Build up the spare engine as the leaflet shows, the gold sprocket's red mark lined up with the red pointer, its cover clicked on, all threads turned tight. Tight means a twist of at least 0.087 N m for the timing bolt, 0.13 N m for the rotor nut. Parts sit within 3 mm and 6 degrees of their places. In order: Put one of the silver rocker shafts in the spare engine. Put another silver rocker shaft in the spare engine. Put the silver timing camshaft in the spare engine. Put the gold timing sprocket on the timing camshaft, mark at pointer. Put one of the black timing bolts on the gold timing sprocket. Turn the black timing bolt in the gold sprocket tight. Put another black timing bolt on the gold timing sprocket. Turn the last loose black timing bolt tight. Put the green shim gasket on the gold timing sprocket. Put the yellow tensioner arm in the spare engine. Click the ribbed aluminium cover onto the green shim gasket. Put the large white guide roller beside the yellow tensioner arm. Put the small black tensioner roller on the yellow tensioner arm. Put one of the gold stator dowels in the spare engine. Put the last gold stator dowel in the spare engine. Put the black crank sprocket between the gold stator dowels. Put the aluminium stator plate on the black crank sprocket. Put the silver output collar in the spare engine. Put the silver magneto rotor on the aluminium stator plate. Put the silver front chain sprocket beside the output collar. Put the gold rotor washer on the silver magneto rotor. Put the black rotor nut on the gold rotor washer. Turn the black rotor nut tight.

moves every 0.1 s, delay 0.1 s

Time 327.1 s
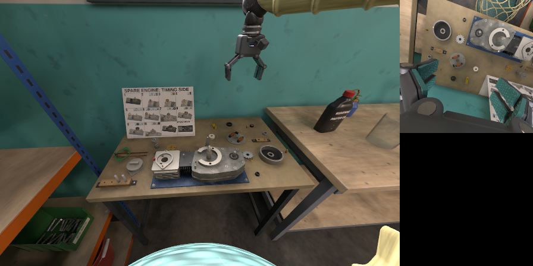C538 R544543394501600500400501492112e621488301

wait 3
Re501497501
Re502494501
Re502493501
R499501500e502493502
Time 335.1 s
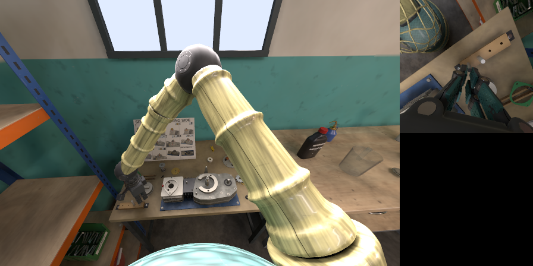C538 R424675335500600500430500572008e499523340

R500487500
R501473500500498500500e514484498
R503461502500488500500e527483504
R507457505500476500500e537487509
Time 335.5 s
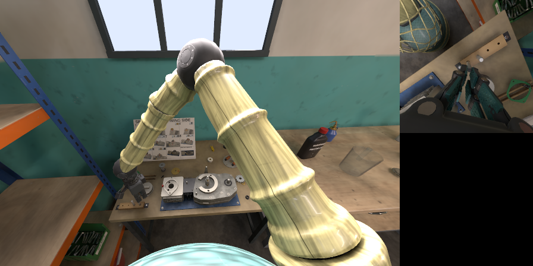C538 R425667335500600500428500569008e505517340

R513459512500471500500e545491513
R521465517500470499500e549495515
R527475523500470499500e550501517
R532485526500471500500e550507518
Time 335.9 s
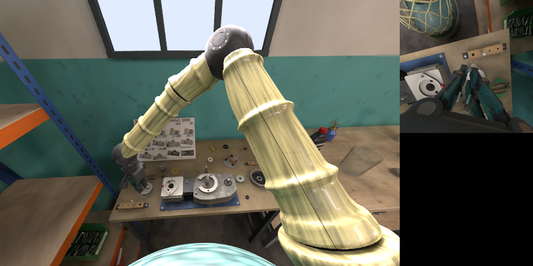C538 R431651341500600501406500533008e525514345

R536494529500471500500e550511517
R537500530500470499500e547515516
R535507529500470499500e542519515
R532512527500472499500e536520513
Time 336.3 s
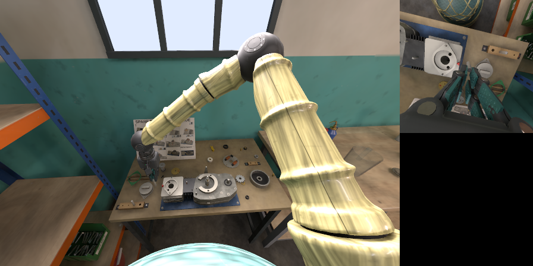C538 R446649353500600500401500489008e546521353

R523518519500478499500e522519510
R512520509500484500500e509516508
R503513503501492500500e501509504
hold
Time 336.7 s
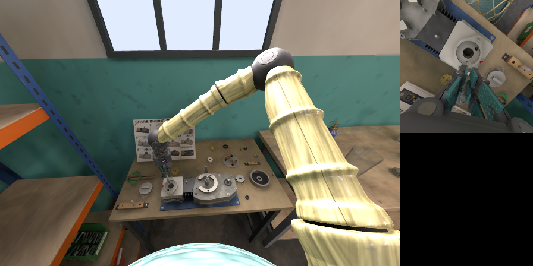C538 R455656360500600499408500460008e552528356

hold
R500499500500500500500
R500500500
hold
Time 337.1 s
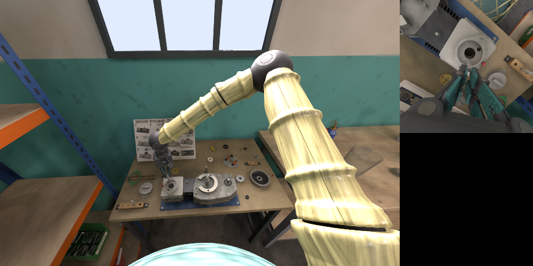C538 R455656360500600500409500460008e552527356

R500501500
R500503500500499501500
R499505500
R500505500
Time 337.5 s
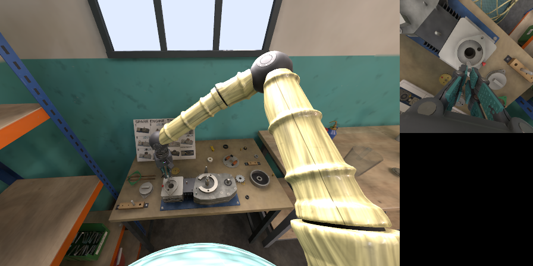C538 R455657360499600500409499459008e552528356

R500505499
R500505499
R500506500
R500506500
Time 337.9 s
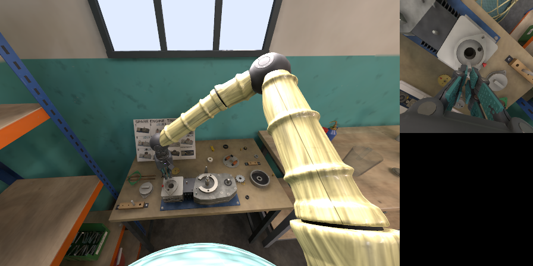C538 R455660360499600500409499459008e551529357

R500506500
R500505499
R500505499
R500506500
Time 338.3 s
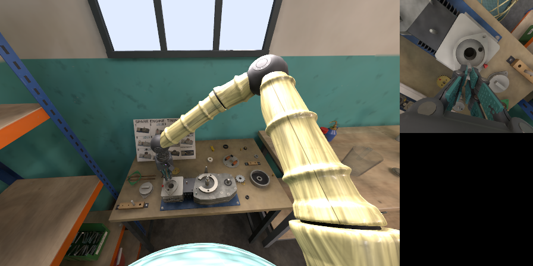C538 R455662360499600500409499459008e550530357

R500506500500500499500e498506503
R500505500
R500505500
R500506499
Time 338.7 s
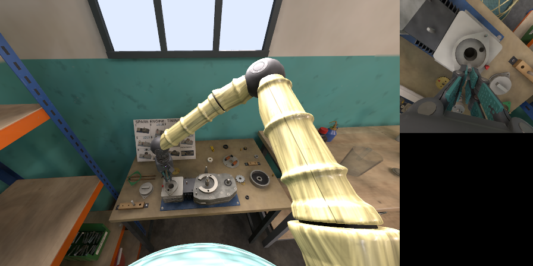C538 R455665360500600500409500459008e549533358

R500506499
R501505500
hold
hold
